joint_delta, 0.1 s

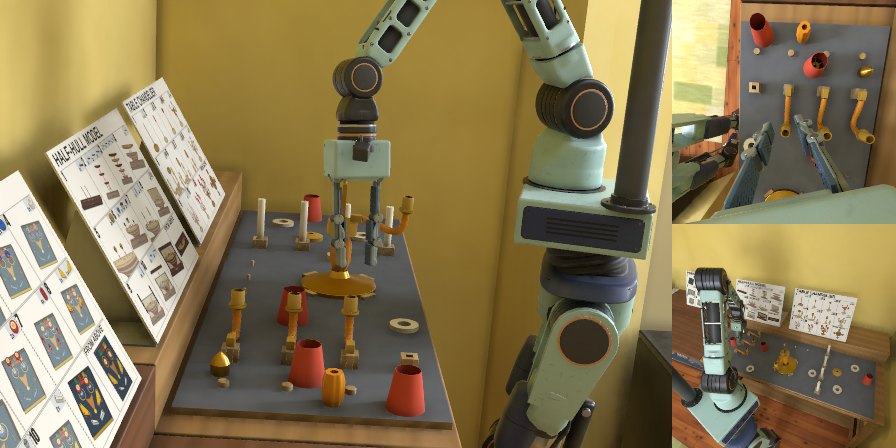R joints -31 28 10 115 8 36 89, 339 314 980, -10 13 -99, 83 56 0, 38. Torso joints 439. Base. Camera 8 1759 1418, 24 -94 -26, -96 -26 6

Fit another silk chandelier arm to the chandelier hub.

R436539471490514448611500 B500500500
